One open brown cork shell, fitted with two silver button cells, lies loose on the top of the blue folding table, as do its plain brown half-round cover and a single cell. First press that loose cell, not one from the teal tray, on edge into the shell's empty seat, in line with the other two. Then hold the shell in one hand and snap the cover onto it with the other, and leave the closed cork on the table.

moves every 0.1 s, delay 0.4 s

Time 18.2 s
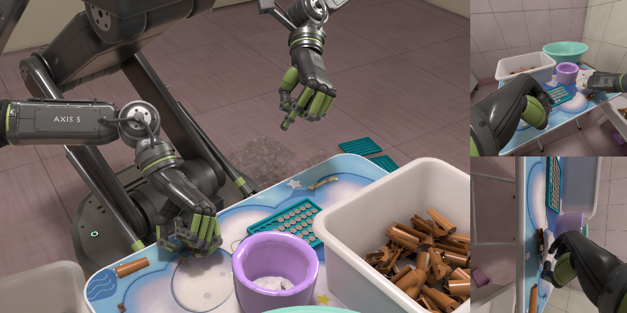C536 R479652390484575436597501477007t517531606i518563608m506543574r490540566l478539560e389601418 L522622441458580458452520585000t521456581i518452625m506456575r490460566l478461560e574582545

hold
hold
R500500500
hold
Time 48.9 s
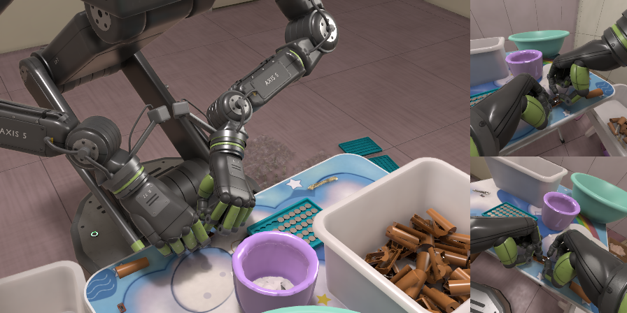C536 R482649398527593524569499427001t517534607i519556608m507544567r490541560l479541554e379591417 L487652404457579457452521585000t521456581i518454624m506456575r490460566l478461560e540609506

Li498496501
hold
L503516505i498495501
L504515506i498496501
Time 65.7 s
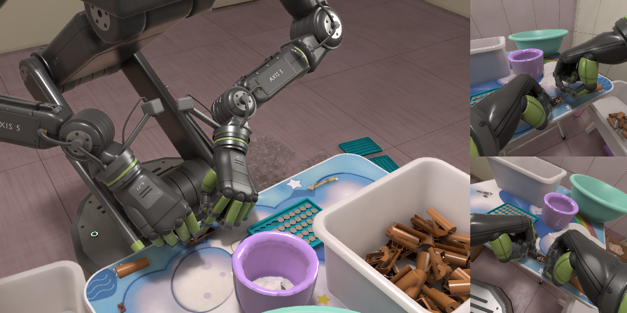C536 R479648401527593524569499427000t517541604i519551606m507544566r490542559l478540553e376589418 L488652407457580459454520586000t521456580i518455624m506456575r490460566l478461560e543609508

R503510501t500502498i500498498m500499504r500499503l501499503 Li498493502
R504507502t501508495i501492494r500499503 Li498493502
R504505502500501501500t502513492i503488491m500500501r500500501l500500501
R503502501t502509495i502492495m500500497r500501497l500501498 Li498493502
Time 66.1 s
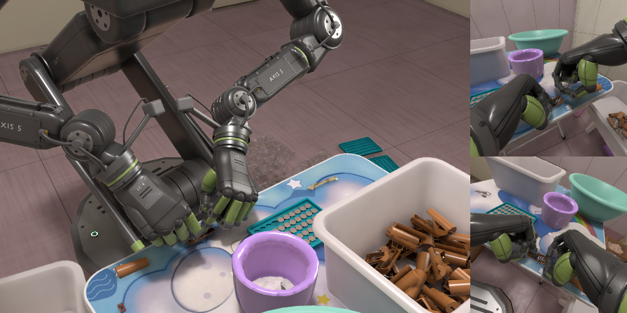C536 R480649401527593523567499426000t517539605i520552607m507545562r490543556l478542551e376591420 L488652408457580459454520586000t521456581i518454624m506456575r490460566l478461560e543609508

R503501502500500500500t501503499i501497499r500501497
R504501502t500498501i500502501m500500497l500501498 Li498492502
Rm500501500
Rm500501502r500500502l501499501
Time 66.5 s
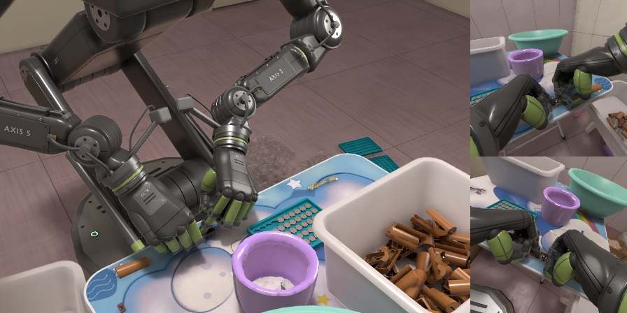C536 R481652401528593522564499423000t517540604i520550606m507544566r490542559l478541554e378594423 L487652408457580459454520586000t521456581i517453624m506456575r490460566l478461560e543608508

Rt501502499i501498499m500500504r500499503l501498503
Rt501508496i501493496 Li498491502
Rt502513492i503488492m500500501r499500500l500500501
R501501500t502510494i502490494m500500497r500501497l500501498
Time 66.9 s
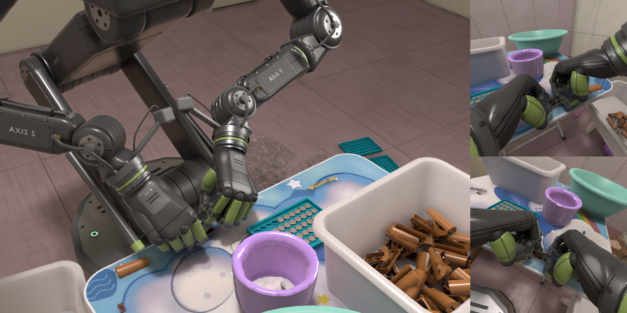C536 R482653402528593522564499423000t517539604i520552607m507544563r490543556l478542551e379596423 L487652408457580459454520587000t521456581i517453624m506456575r490460566l478461560e543608508

R502501501t501505497i502495497 Li497490503
R503501502t501500500i501500500m500500497l500501498
R503501502t500498501i500502501m500501498r499501498l500501498
Rt500498501m500500501r499500501l501500501
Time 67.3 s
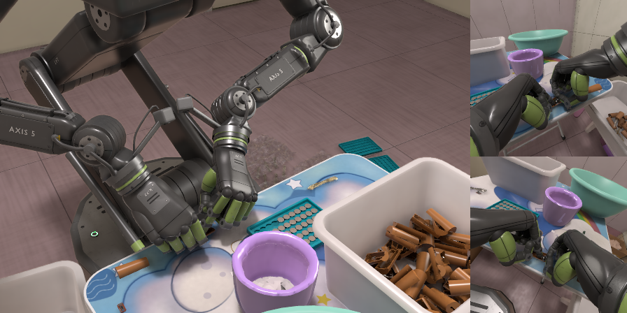C536 R482653402528593522564499423000t517540604i520551606m507544566r490542559l478540554e379596423 L487652408457580459454520587000t521456580i517453624m506456575r490460566l478461560e543608508

Rm500500503r500499503l501499502 Li497489503
Rt501501500i500499500m500499504r500499504l501499503
Rt501507496i501494496r500499502
Rt502513493i502489493m499500500r500500499l501500500 Li498490502
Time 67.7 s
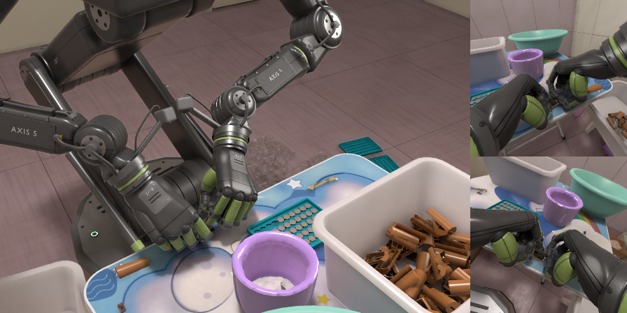C536 R482653402528593522564499423000t517540604i521551606m507545562r490543556l478542551e379596424 L487652408457580459454520587000t521456581i517452624m506456575r490460566l478461560e543608508

R501499500t501510495i500492495m500500497r500501497l500501498 Li498491502
R499496498501500499500t501506496i499495497r500500498l500500498 Li497489503
R497493496504500496500t502502498i501499499m500500501r500499501l500499501 Li498492503
R496492496507500492500t501494501i499508502m500500506r500498504l500499502 Li498493502
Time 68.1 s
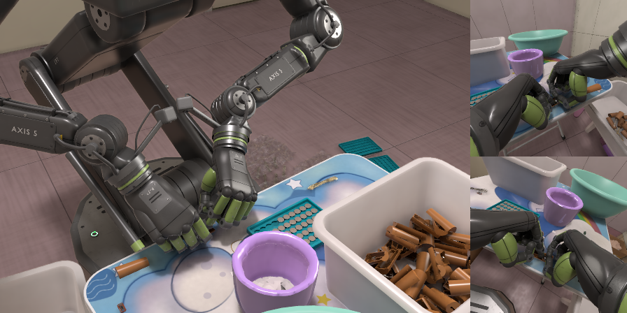C536 R482653402528593522564499423000t517540604i522551606m507544566r490542559l479541554e379596424 L487652408457580459454520587000t521456581i517451625m506456575r490460566l478461560e543609508

R496495496508500490500t500489503i496514503m500500509r500500505l500500505 Li498491502
R497498497508500490500t500489503i498513503m500499507r500499504l500499503
R498499498505500494500t500494502i499506501m500500505r500500502 Li498493502
R500499499502500498500t500499500i499501500r500500502l500500502 Li498494502
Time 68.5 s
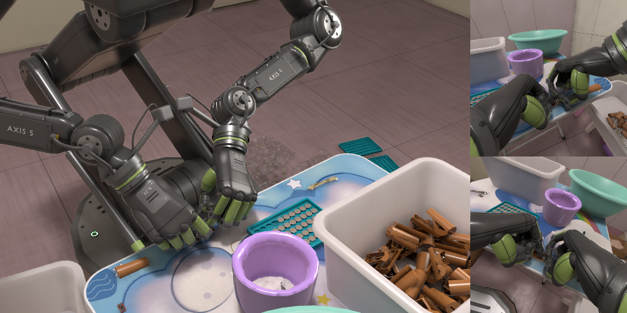C536 R482651402530592524564499423000t517541603i523550605m507544564r490542558l478541552e378594422 L487652408457580459454520587000t521456581i517451625m506456575r490460566l478461560e543609508

R501500500t500501500r500500502l501500502 Li498495502
Ri499499500r500500502 Li499496501
Rt500499500i500500499r500500502l501499502 Li499497501
R506502503t500503499i500496498m500500498r500500501l500500501 L504515504i498494502
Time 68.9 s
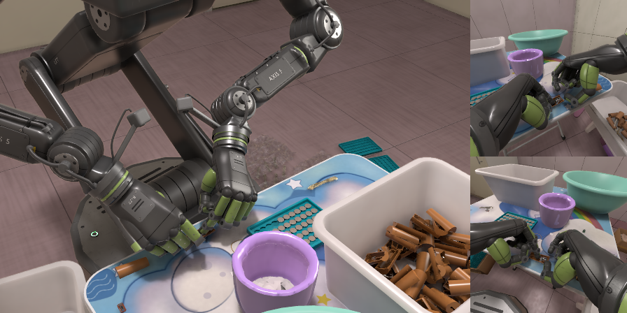C536 R481649401542584534564499423009t517530606i519564609m507543573r490540563l478540556e374588419 L487652408457580459454520587000t521456581i517452624m506456575r490460566l478461560e543609508

R510504507500501500500t500501500i500498499m500500499l500500501 L504515505
R510505507t501505498i501495498m500500498r500500498l500500499 Li499496502
R507505504500500500500t501508497i501493497m500500497r500500497l501500497 Li500502500
R504505502t500499501i499502501m500500501r500500501l500500501 Li500503499
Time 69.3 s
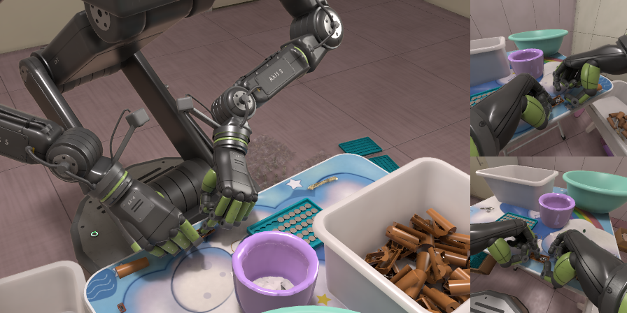C536 R481649402542584534564499423008t517530606i518564608m507544575r490541565l479539559e374587419 L488652408457580459454520586000t521456581i517452623m506456575r490460566l478461560e543609508

R502504501l500500502 Li500503499
R501503500l500500502 Li500502499
Rt500497502 Li500502499
Rt500499501
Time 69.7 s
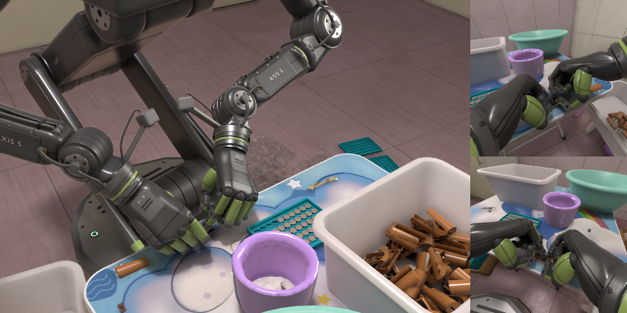C536 R484651404543584534563499423000t518535604i519558605m507544572r490541564l479539558e377592422 L488652408457580458454520586000t521456581i517453624m506456575r490460566l478461560e543609509

hold
hold
R500499500t500501500 Li500503499
Rt500505500i500496500
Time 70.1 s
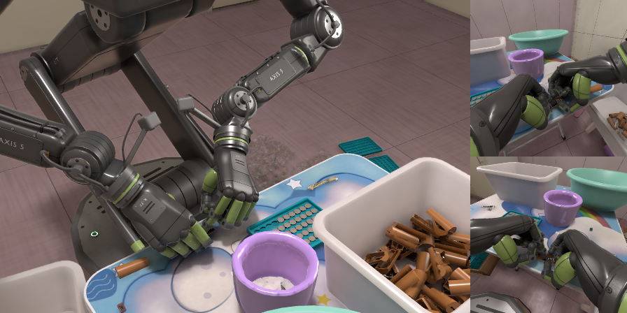C536 R484653404543584534563499423006t517532606i518562608m507544574r490541566l479539560e377593422 L488652407457580458454520586000t521456581i518454623m506456575r490460566l478461560e543608509

Li501504498
Ri501496500 Li501505498
Ri501496500 Li501506497
Rt500496500i501496500 Li500505498
Rt500499499i500498499r500500499l500500499 Li501506497
Rm500500497r500500497l500500498 L503515506
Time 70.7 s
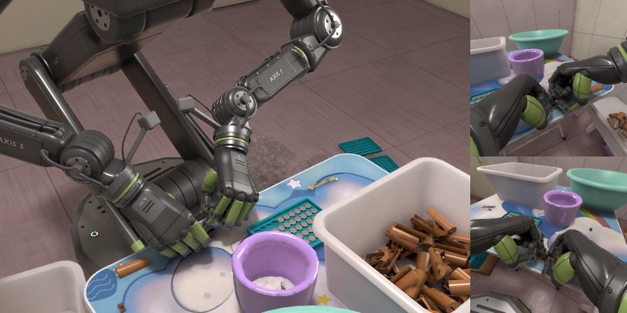C536 R484652404543584534563499423001t517535607i518560608m507544574r490541566l479539560e377593422 L488652407457580458454520586000t521456581i518455623m506456575r490460566l478461560e543608509

Rt500503499i500498499l501500497 Li501507497
Rm500500497r500500497 Li501506497
Rm500500497r500500497l500501498 Li501507497
Rr500501498 Li501506497
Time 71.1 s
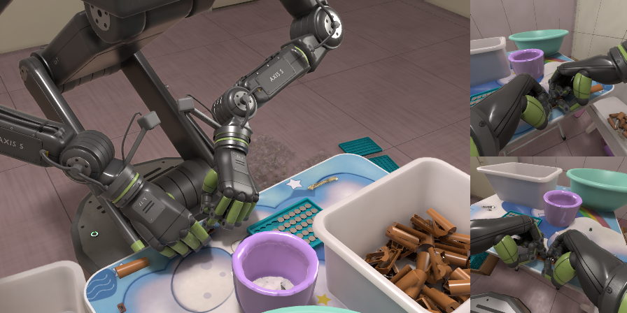C536 R484652404543584534563499423001t517534607i519556608m507544574r490541566l479539560e377593422 L488652407457580458454520586000t521456581i518455623m506456575r490460566l478461560e543608508

Rl500501499
hold
Rt500504498i500498499 Li501506497
R502500500499500502500t500505498i500497499m500500499r500500499l500500499 L502514505i501507497
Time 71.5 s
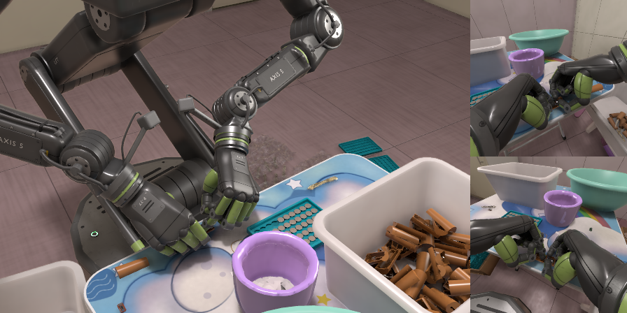C536 R484652404543584534563499423000t517535606i519555607m507544570r490541562l479539556e377593423 L488653408457580459454520586000t521456581i519458622m506456575r490460566l478461560e543608509

R502501500498500503500 L502514504
R502502501497500503500
R503503501497500504500i500499499 L501513503i500506497
hold
Rt501505498
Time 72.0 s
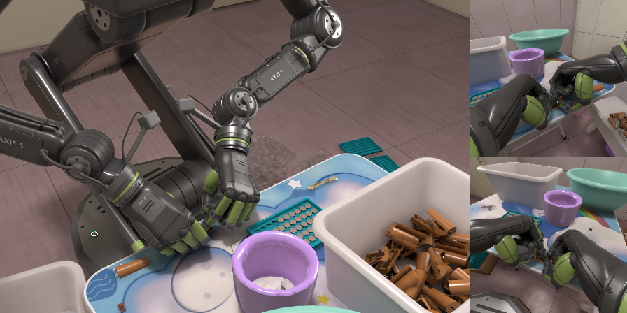C536 R484652404542585533563499423000t517534606i519555607m507544569r490541561l479540555e377593423 L488653407458581459453520586000t521456581i520459622m506456575r490460566l478461560e543608509

hold
L502514505
Li501504498
R501502500 L501511506i501503498
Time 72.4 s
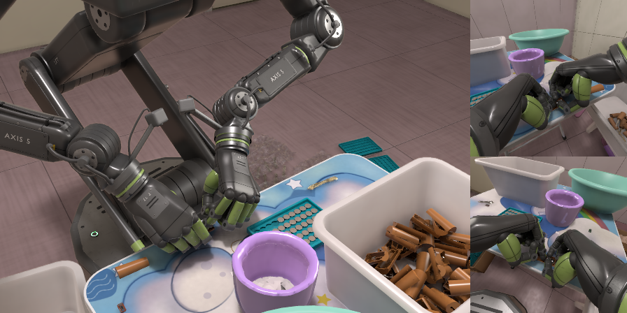C536 R484653405538587530563499423000t517535606i519554606m507544568r490541560l478540555e378595424 L488653407457580459454520586000t521456580i519461621m506456575r490460566l478461560e543608508

L501508506
R501503501 L501506506i500502499
L500502506i499502499
R500502500t500503499i500499500 L499499505
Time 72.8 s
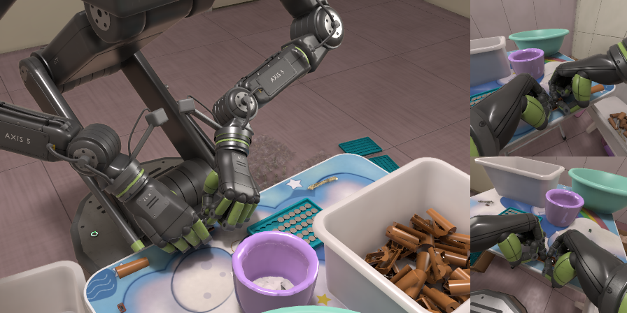C536 R484653405538587530563499423000t517535606i519554606m507544568r490541560l478540555e378595424 L488653407457580459454520586000t521456580i519461621m506456575r490460566l478461560e543608508

L499497503501500499500
R500502499 L501493503
L502490504
L505491505499502501500i499497501
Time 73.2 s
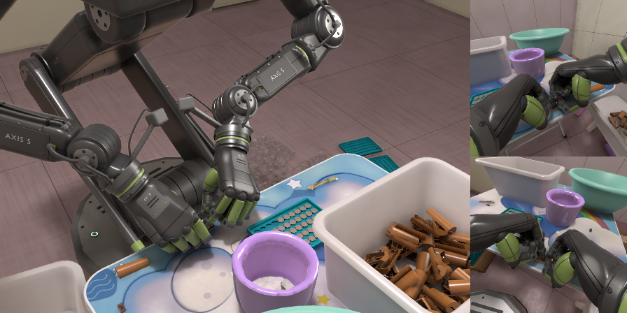C536 R484653405538587530563499423000t518536606i519554606m507544568r490541560l478540555e378595425 L489652408458581460453519586000t521456581i518458622m506456575r490460566l478461560e543608509

L508492508499503502500i498493503
L512492510i499493503e517493508
L513493510e515493508
L508497507
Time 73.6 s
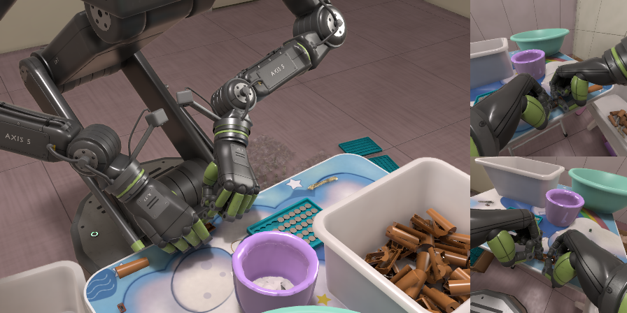C536 R484653405538587530563499423000t518537605i519553605m507544568r490541560l478540555e378595424 L489650410459582460454519587000t521456581i519460621m506456575r490460566l478461560e545608509

hold
L501500500
hold
hold
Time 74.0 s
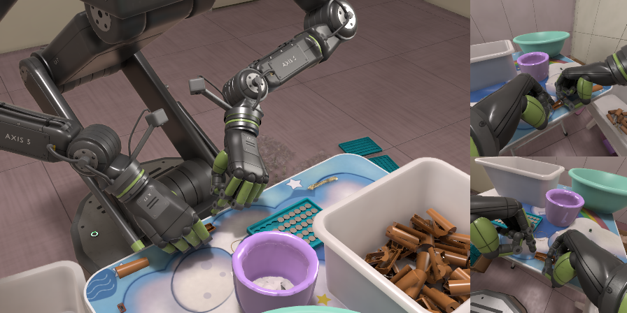C536 R484653405538587530563499423000t518537605i519553605m507544568r490541560l478540555e378595424 L493646414457581461455519588000t521456581i518453624m506456575r490460566l478461560e551605513

hold
L501500500
hold
L501500500
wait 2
Lt500500502i499497501
Lt499502517i498483504
Lt497519538i497462504
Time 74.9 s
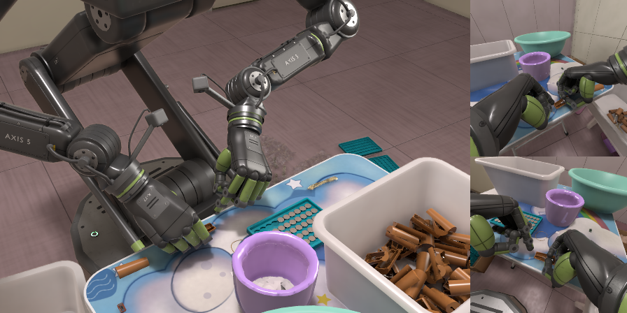C536 R484653405538587530563499423000t518537605i519553605m507544568r490541560l478540555e378595424 L493646414456581461455519588000t521456581i518453624m506456575r490460566l478461560e551605513

Lt495542540i498453500l501500500
Lt496551523i500466497
Lt498534506
Lt499517498i500488497
Lt500507498
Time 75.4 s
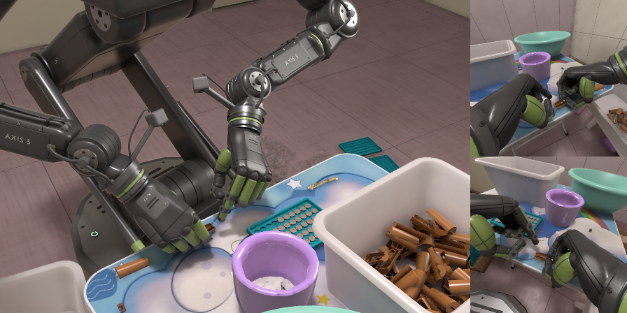C536 R484653405538587530563499423000t518537605i519553605m507544568r490541560l478540555e378595424 L493646414456581461455519588009t519465610i515425629m506456575r490460566l478461560e551605513

hold
hold
hold
R501500500t500503499i500499501 L501500499501499501500t499490502i500506501
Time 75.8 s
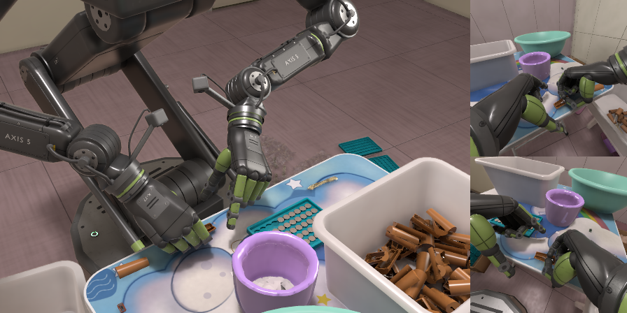C536 R484653405538587530563499423000t518537605i519553605m507544568r490541560l478540555e378595424 L493646414456581461455519588066t515509624i515399625m506456575r490460566l478461560e551605513

R501499500t500501499i500501501m500500502r500500502l501500501 L500501498502499502500t499482502i500512501
R501497500t500499501i499504502m499500504r500499504l501499503 L499501498503498503500i500511500
R500494500499500501500i500498502m499500506r500499506l500499505 L499501499503498503500t500489500i500507499
R498492498495499506500t500504499i500496499m500500503r500500503l500499503 L499501499502498503500t500490499i500508499
R495491496491499510500t501510495i502491495m500500499r500501498l500500499 L499501498502498502500t500488500i500512500
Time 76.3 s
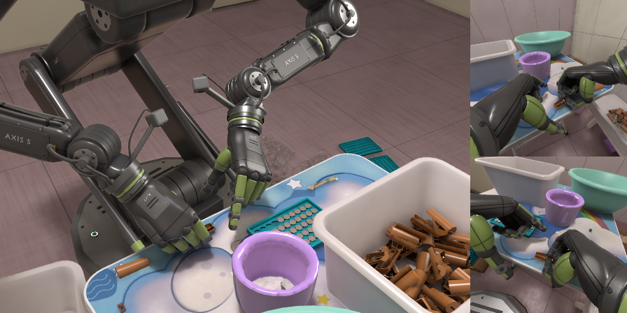C536 R484653405538587530563499423000t518537605i519553606m507544568r490541560l478540555e378595424 L493646414456581461455518587067t515509623i515399625m506456575r490460566l478461560e551605513

R494493494493499508500t500504500i500498500m500500501r500500501l500500501 L498501498503498502500t500489500i500512500
R493495494t500502502 L499501498503498502500t500490500i500512500
R495498495t499503501 L500501498503498502500t500492500i500512500
R498499498t500503498i500496498r499500500l501500500 L499501498503498503500t500492500i500510500
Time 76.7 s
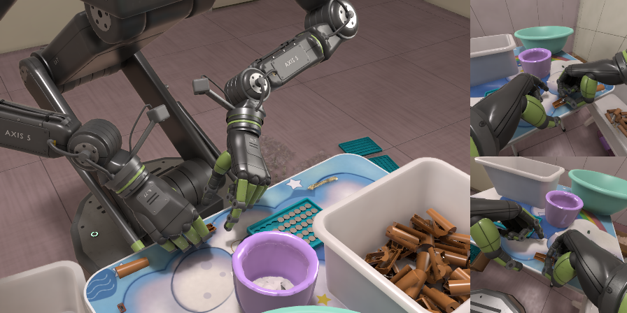C536 R484651404534590528564499423000t518537606i519553608m506543573r490540565l479539559e378595424 L493647413454581463452512587042t515491625i515412625m506456575r490460566l478461560e550605512

Rt501502498i501496498m500501498r500500497l501500497 L499501499503498503500t501495499i501507499m500500499r500500499l500500499
R500499500m500500497r500500497 L499501499503498502500t501497500i500503500m500501500r500500499
Rm500500497r500500497 L499501499502498502500t501494498i501508498m500500499
Rm500500497r500501498l500501498 L499500498502498502500t501485496i502516495m500500497r500500497l501499498
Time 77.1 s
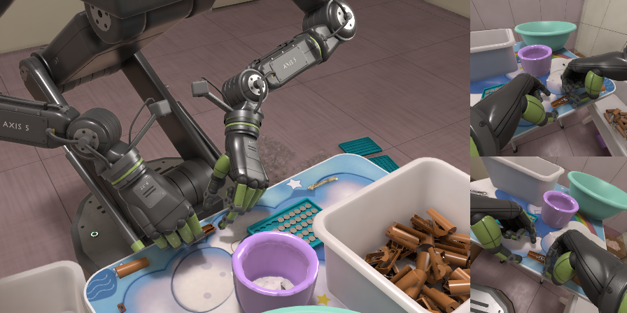C536 R481649402528593522565499424000t517540607i519552608m506543573r490540566l478539560e377593422 L492648412453581465449507586021t515478625i515428626m506456575r490460566l478461560e549605510

Rr500501498 Lt500498500i500502500m500499500r500500501l501500500
Rr500501498 Lt500495499i500503499m500500499r500500499l501499499
Rt500502499i500498499l500500499 Lt499508502i498490503m500500502r500500502l500500502
Ll500500501
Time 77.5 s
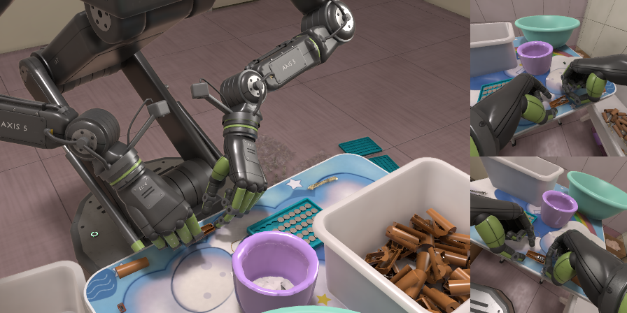C536 R480649401528593522565499424000t518540606i520551608m506543571r490540563l479539557e377593422 L491649412451580467446502584011t515472624i516436625m506457574r490460565l478461559e548606509

L500500501
Lt500503501
hold
R500499501
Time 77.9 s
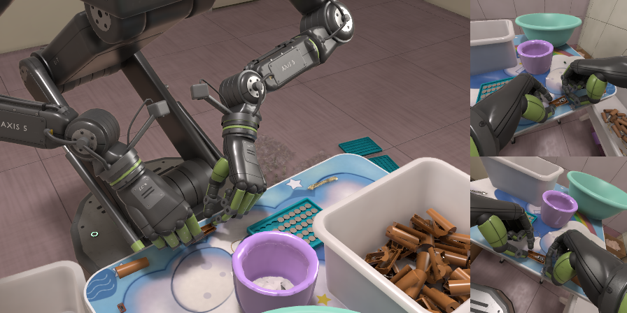C536 R480649401528593522565499424000t518540606i519551608m506544569r490541561l479540555e377593422 L491649411450580467445500584002t516466623i516441624m506456573r490460565l479461558e548606508

Rt500501499
Ri500499499
hold
hold
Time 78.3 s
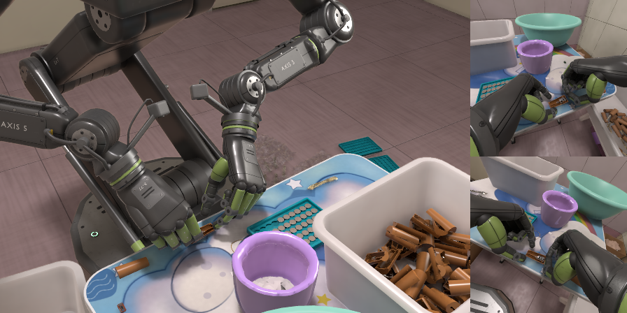C536 R480649401528593522565499424000t517540606i519551608m506543569r490541561l479540555e377593422 L491649411450581467445500584012t515472624i515435625m506456574r490460566l479461559e548606508

R502500501500501500500 L501504500t500499500
R503501502500502500500 L502509499500501501500
R504501503 L501509499
R504501503 L501506500500501500500t500494500i500505500
R504502503 L500503500e502498497
R503502502t500502499 Lt500495500i501505500e502498497
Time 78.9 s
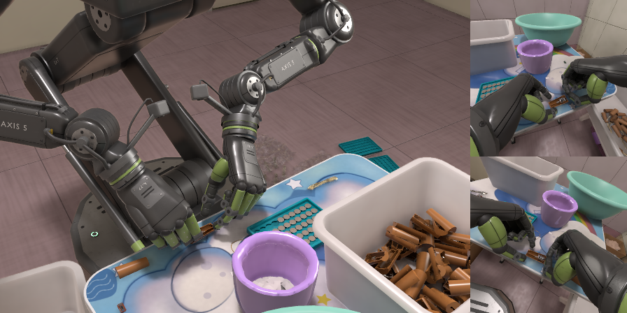C536 R480649402528593522564499423000t517539606i519551608m506543569r490541561l479540555e377593423 L491650411451581467445500584012t515472625i515435625m506456574r490460566l479461559e547606508

Lt499498499i500502499
Ri501498499 Lt499494498i501506498m500500498r500500498l500500499
Lt499493498m500500497r500500497l501500497
Lm500500497r500500497
